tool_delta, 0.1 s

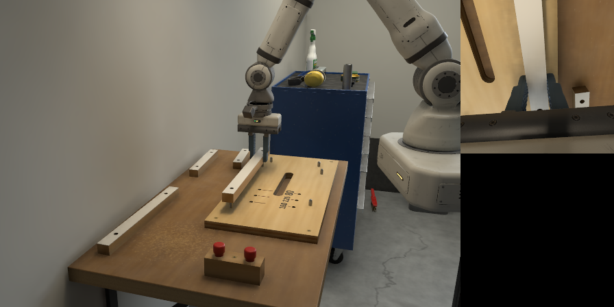R 79 378 1178, 0 100 0, -95 0 30, 25. Base. Camera 439, 0 30 95, 100 0 0

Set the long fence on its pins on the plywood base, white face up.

R500500508500500500475 B500500500
